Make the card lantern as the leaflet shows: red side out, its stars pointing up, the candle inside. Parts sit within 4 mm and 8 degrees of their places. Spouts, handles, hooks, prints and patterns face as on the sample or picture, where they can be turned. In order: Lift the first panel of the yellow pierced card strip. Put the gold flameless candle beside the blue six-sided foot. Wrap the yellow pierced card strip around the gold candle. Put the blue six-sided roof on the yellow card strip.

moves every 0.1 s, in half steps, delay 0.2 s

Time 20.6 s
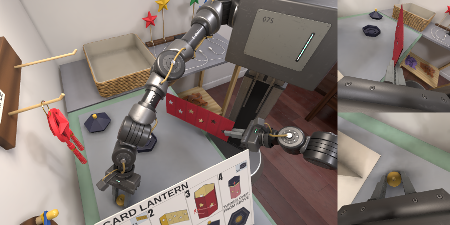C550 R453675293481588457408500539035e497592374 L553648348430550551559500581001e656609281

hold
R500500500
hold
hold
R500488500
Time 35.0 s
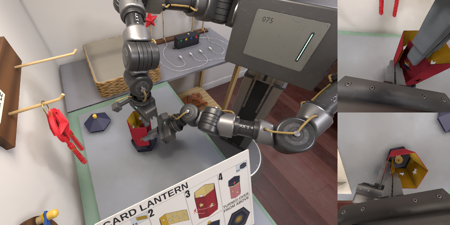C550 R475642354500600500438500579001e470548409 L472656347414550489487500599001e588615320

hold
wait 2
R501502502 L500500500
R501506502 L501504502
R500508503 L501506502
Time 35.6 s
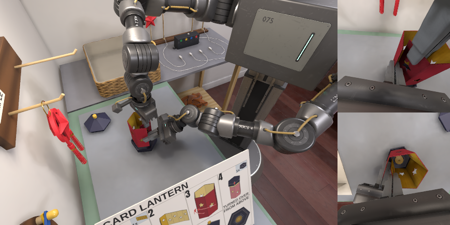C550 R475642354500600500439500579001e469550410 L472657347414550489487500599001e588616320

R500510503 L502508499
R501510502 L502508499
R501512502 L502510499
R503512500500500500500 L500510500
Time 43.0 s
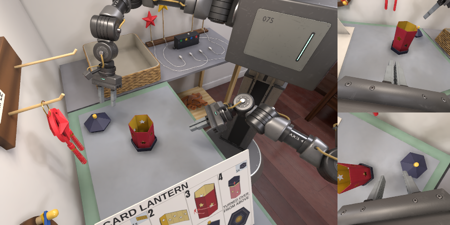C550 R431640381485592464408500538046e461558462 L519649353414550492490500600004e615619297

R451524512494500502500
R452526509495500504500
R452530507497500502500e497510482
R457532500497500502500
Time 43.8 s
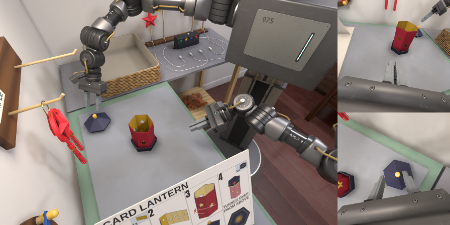C550 R412650385482589458408499539046e460565460 L519649353414550492490500600004e615619297

hold
hold
hold
hold
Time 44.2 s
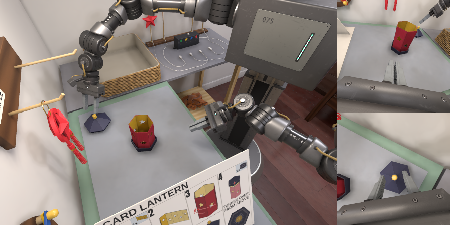C550 R409654384481588457408499539046e460567458 L519649353414550492490500600004e615619297

R500506500
R502514499
R503526498
R502536499
R503538500
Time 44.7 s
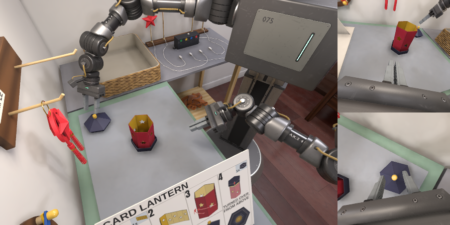C550 R409655384481588457408499539046e460567458 L519649353414550492490500600004e615619297

R501534502
R500524500
R500514500
hold
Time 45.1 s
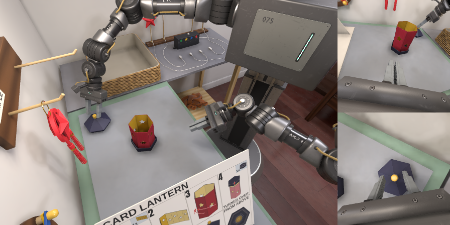C550 R410662384481588457408499539046e460571456 L519649353414550492490500600004e615619297

hold
R500500500500502500462
hold
hold
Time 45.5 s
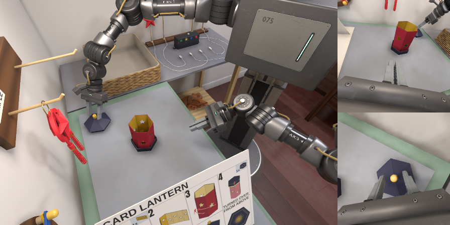C550 R409664384481588457408499539046e460572455 L519649353414550492490500600004e615619297

hold
hold
hold
hold
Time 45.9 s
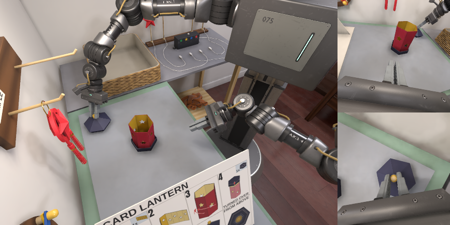C550 R409664384481588457408499540017e460572455 L519649353414550492490500600004e615619297

hold
R501490502
R503478500
R513458497
R526444495e503466523
R545434493e506458534
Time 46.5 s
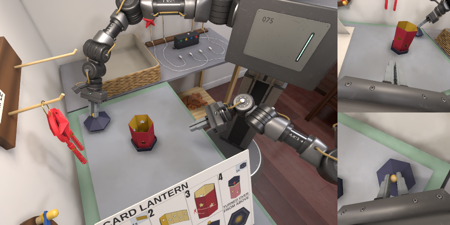C550 R410662384481588457408499540016e460572456 L519649353414550492490500600004e615619297

R563430490500502500500
R574426488500504500500
R576426487500504497500
R578426483
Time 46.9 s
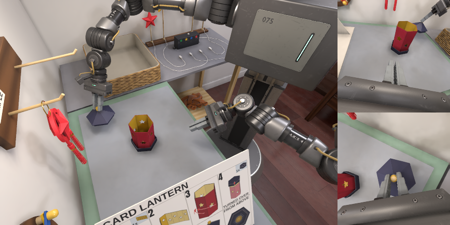C550 R420648382480588457409499541016e461564462 L519649353414550492490500600004e615619297

R577426479502502499500
R577428476500504500500
R579430472500504500500e503460488
R582440465500504500500e501456469
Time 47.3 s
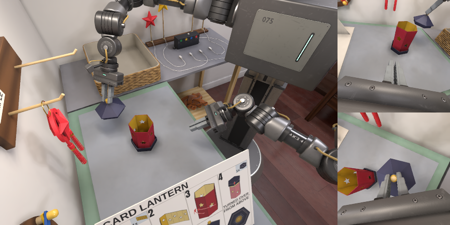C550 R436633379479588458410499543016e462559467 L519649353414550492490500600004e615619297

R584450458e500458454
R584470448502504499500e498464438
R583488441e499468423
R574512438500504500500e500478414
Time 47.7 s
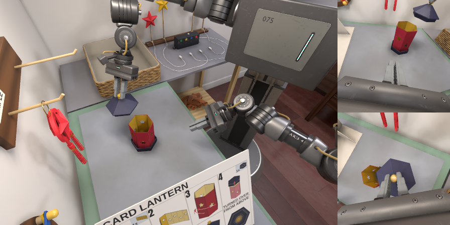C550 R453621372478588458411499545016e463551462 L519649353414550492490500600004e615619297

R562528440e501492416
R543532454499502498500e502502433
R527524469
R512512486
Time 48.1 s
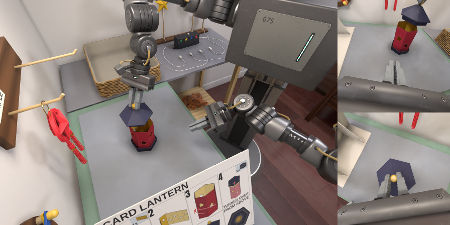C550 R466623360477588459412499548016e462546444 L519649353414550492490500600004e615619297

L501500502
R501500502
hold
hold
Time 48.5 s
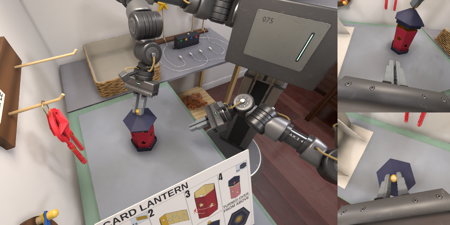C550 R469626356477588459412500548016e463546438 L519649353414550492490500600004e615619297

hold
R500504500
R500508500
R500514500
R499518498
R497518500
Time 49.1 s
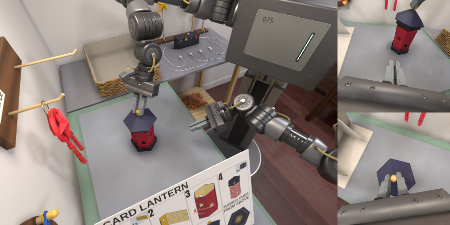C550 R469627356477588459412500548016e462547438 L519649353414550492490500600004e615619297

R498518501
R500516503
R500516503
R498518504
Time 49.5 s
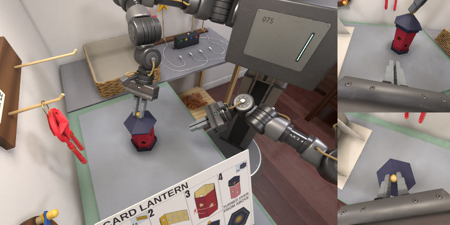C550 R469631356477588459412500548016e462550438 L519649353414550492490500600004e615619297

R498518501
R498514501
R498512501
hold
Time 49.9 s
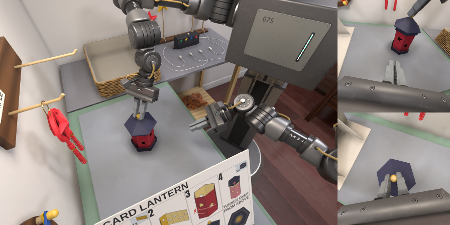C550 R469634357477588458412500548016e461552438 L519649353414550492490500600004e615619297

hold
hold
R497502500500500500500
hold
hold
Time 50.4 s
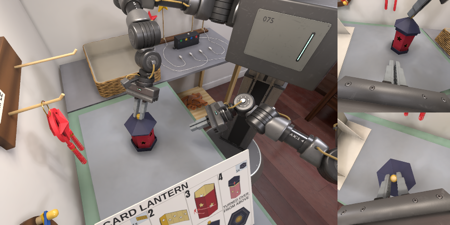C550 R469634357477588458412500548016e461552439 L519649354414550492490500600004e615619297

hold
hold
R500500500
hold
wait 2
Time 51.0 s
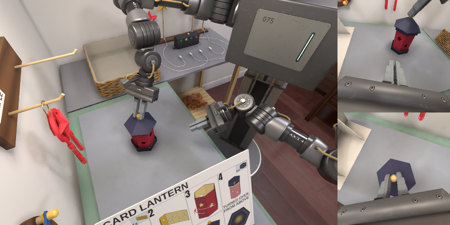C550 R468634357477588458412500548016e461552439 L519649353414550492490500600004e615619297

R500500500500500500524
hold
hold
hold
L500500500500500500536
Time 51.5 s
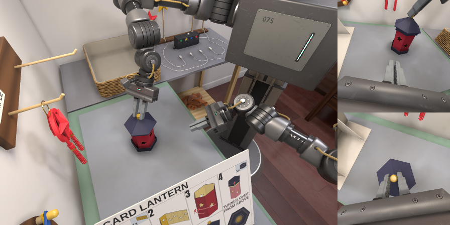C550 R468634357477588458412500548027e461552439 L519649353414550492490500600004e615619297

R502496499
R501492502503500500500
R498474507504500499500
R495454516506500498500
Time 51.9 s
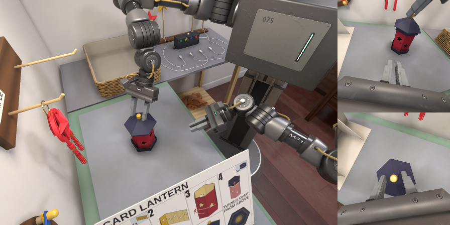C550 R468634357477588458412500548040e461552439 L519649353414550492490500600018e615619297

R487446535509500495500
R480448556512500493500
R472460575515502491500
R466470584518500491500
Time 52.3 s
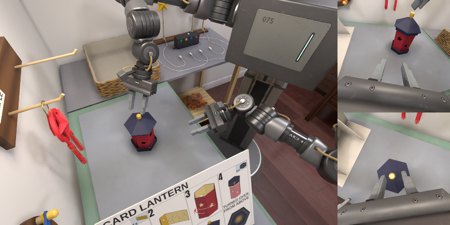C550 R467626360479590462412499548040e462547442 L519649353414550492490500600040e615619297

R466480587518500491500e506490561
R466484584517500492500e508490557
R473488566512500493500e506500544
R483492543509500495500e502504526
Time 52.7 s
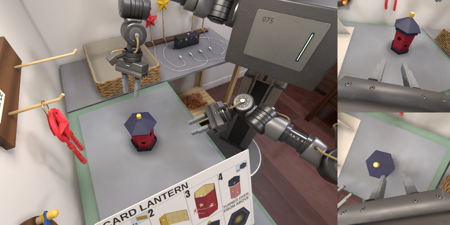C550 R462620375484594471412500548040e463545455 L519649353414550492490500600040e615619297

R491498522e502500509
hold
hold
hold
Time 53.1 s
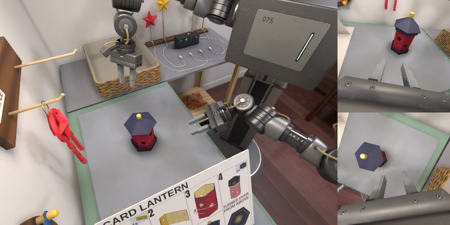C550 R457617387488597478412500548040e464545462 L519649354414550492490500600040e615619297

hold
hold
hold
hold
